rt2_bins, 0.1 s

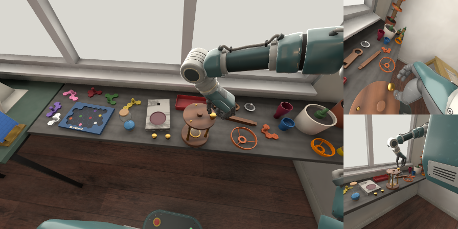R 488 -96 227, 3 1 -100, -9 -100 -2, 33, tips 15 23 124, 24 71 125, 6 71 125, -10 40 66, -21 39 60. Base. Camera 127 11 663, 59 11 -80, 18 -98 0

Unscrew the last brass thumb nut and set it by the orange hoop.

0 131 130 125 128 128 128 175 127 125 129 128 128 128 128 128 128 128 128 128 128 128 128 128 128 128
